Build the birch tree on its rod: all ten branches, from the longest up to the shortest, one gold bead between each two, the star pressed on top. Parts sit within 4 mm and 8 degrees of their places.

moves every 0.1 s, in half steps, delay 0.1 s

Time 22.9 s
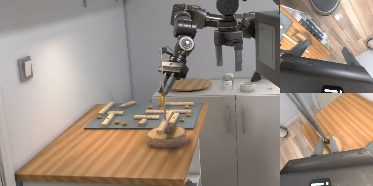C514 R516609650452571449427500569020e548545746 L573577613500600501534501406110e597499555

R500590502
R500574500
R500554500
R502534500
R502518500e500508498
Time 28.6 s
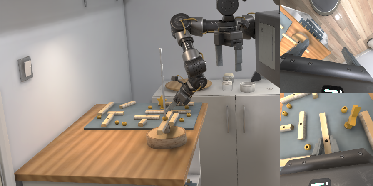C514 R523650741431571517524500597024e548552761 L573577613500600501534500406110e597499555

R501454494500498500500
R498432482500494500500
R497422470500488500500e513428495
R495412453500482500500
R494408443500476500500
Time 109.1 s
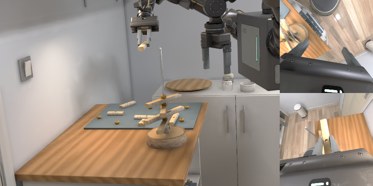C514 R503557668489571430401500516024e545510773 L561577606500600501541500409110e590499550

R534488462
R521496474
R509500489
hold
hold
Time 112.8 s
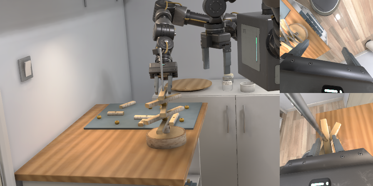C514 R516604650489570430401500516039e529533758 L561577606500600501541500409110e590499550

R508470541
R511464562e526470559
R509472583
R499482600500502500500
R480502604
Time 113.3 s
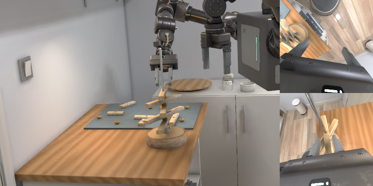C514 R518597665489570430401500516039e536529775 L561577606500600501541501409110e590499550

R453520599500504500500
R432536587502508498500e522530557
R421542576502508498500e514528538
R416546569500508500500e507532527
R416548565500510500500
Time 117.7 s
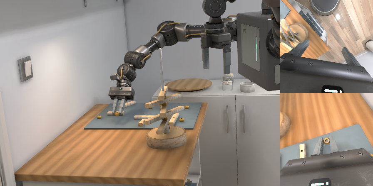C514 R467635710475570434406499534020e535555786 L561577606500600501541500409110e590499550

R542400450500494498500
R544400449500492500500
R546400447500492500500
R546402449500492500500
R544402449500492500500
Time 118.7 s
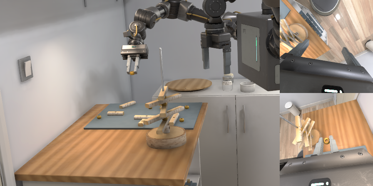C514 R489584685484571431403500523020e541524782 L561577606500600501541500409110e590499550

R548404445500494500500
R549406443498494500500
R553414439500492500500
R555422436500494500500
R553442437500496500500
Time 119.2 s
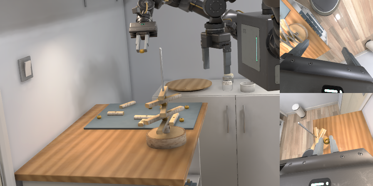C514 R502560670488571430401499517020e544511773 L561577606500600501541500409110e590499550

R546464445e506468464
R532486461e503480474
R519496478498498500500
R509502491
hold
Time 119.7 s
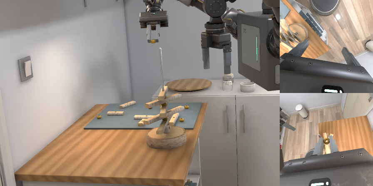C514 R511554660489571430401500516020e545506768 L561577606500600501541501409110e590499550

R500500500
hold
hold
hold
hold
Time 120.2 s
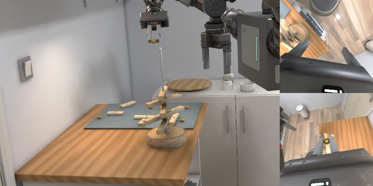C514 R511554659489570430401500515020e545507768 L561577606500600501541500409110e590499550

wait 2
R509500487
R515500472
R521500460
R521502460
R518508468
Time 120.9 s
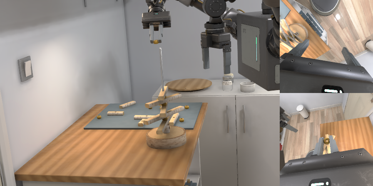C514 R514554654489570430401500515020e544505762 L561577606500600501541500409110e590499550

R512514481
R505518492
R502524498
R500534500
R500546500
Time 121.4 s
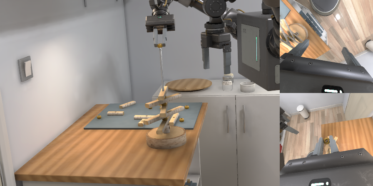C514 R516559650489570430401500515020e542508760 L561577606500600501541500409110e590499550

R500564500e484526498
R500578500
R500594502
R500600502
R500602502
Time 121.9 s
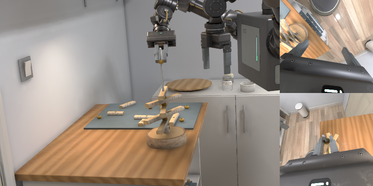C514 R516578650489570430401500515020e535519760 L561577606500600501541501409110e590499550

R500598500
R500580500
R500558500e487532492
R502536502
R502518502
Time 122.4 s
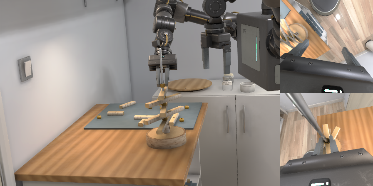C514 R516598650489570430401500515020e530530758 L561577606500600501541500409110e590499550

R500506500
hold
R500500500
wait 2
R500500500502500500519
hold
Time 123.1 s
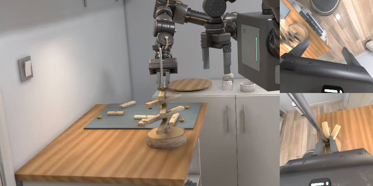C514 R516600650489570430401500515020e530531758 L561577606500600501541500409110e590499550

hold
hold
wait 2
R501492508
R504482521
R508472539
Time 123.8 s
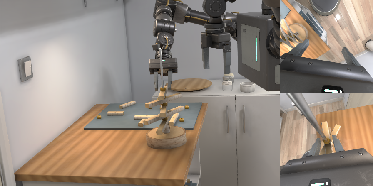C514 R516599651489571430401500515039e531529760 L561577606500600501541500409110e590499550

R510466557
R512470576
R514480594
R519504603500502498500e541504601
R521526601500504498500e540520595
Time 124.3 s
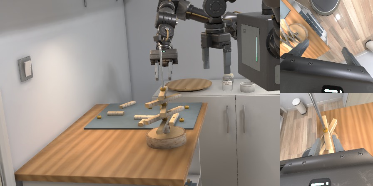C514 R519593669489571430401499515039e539527780 L561577606500600501541501409110e590499550

R522548595500504500500e536536589
R523560587500504500500e535548582
R521570581500506500500e534554574
R522578575500506498500e533560566
R521584567500506498492e530564556
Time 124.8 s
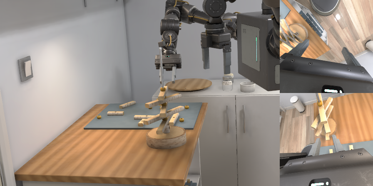C514 R524606692485570430402500520039e548539800 L561577606500600501541501409110e590499549

R517590562500506500500e531568550
R516594556500506500500
R514594552
R513588546502504500500
R512576536
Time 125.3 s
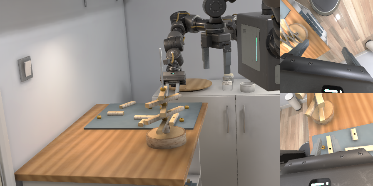C514 R528630707483570431403500524031e555557811 L561577606500600501541501409110e590499550

R507554525500502500500
R504536515
R503520506
hold
R500502502
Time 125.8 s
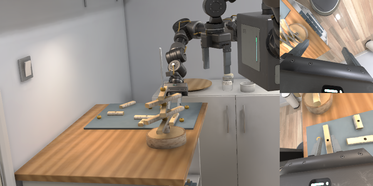C514 R530641712482571431403500525031e557563813 L561577606500600501541500409110e590499550

hold
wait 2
R499514492
R496528485e480514482
R496538485e478522477
R495538489e485522486
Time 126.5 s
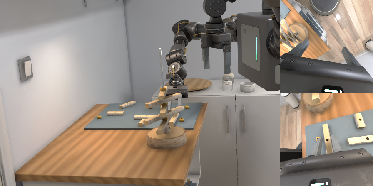C514 R529644710482571431403500525031e555565811 L561577606500600501541500409110e590499550

R499530494e489520487
R500518496
R500506500
hold
hold
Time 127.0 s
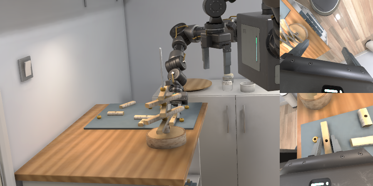C514 R529650709482571431403500526031e553568809 L561577606500600501541500409110e590499550

R500500500500500500469
hold
hold
hold
hold
hold
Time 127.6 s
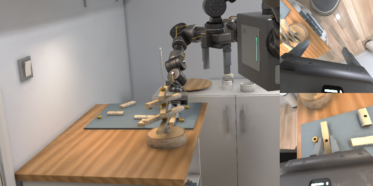C514 R529650709482571431403500526024e553568809 L561577606500600501541500409110e590499550

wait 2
R500478498
R500452498
R497426494
R496412485
R492398477500498500500e491430489
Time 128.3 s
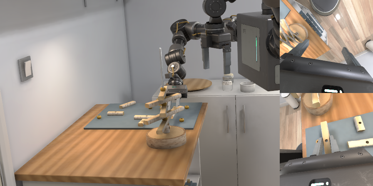C514 R528637708482570431403500526024e554560810 L561577606500600501541500409110e590499550

R491392473500496500500e491422487
R489388471e492420481
R489390471500496500500e494420477
R489388469500496500500e496422477
R489388471500496500500e501428476
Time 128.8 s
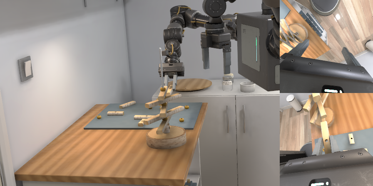C514 R526612701484571431403500523024e553544807 L561577606500600501541500409110e590499550

R489388471500496500500e505428476
R489388469500496500500e507428475
R489390469500496500500e509432475
R488392466500496500500e509434471
R486394460500496500500
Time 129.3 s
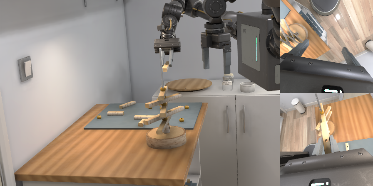C514 R523580693486571431402500519024e555522800 L561577606500600501541500409110e590499550

R483398452500496500500
R478406441
R472416428500496500500
R467434414
R466452406e470464410
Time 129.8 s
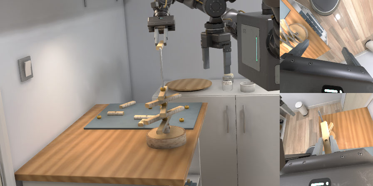C514 R517558677489571431401500516023e551509784 L561577606500600500541500409110e590499550

R469472412498498502500e473474417
R474486429
R481498454
R489500473
R495500489
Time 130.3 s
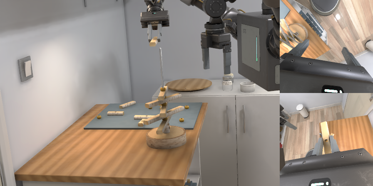C514 R512554660489571430401500515023e546505769 L561577606500600501541500409110e590499550

hold
R500500500
hold
R500500500
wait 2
R508498487500500498500
R515498472501500494500
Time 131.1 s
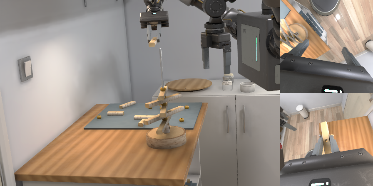C514 R511554659489570430401500515023e546505767 L561577606500600501541500409110e590499550

R521500460499500492500
R521504458499500494500
R516508468498500496500
R510512481498500496500
R505518492
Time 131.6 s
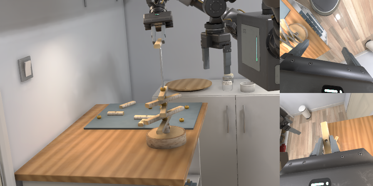C514 R516555650493571430401505515023e544505761 L561577606500600501541501409110e590499550

R502524498
R502532500
R500542500
R500558500
R500572502e480532500
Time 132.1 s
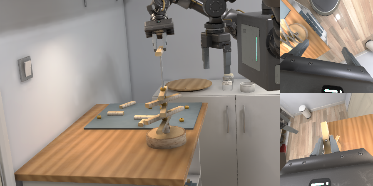C514 R516563650493570429401506515023e541509760 L561577606500600501541501409110e590499550

R500588502e476540497
R500594502
R500594500
R500586500
R500570500
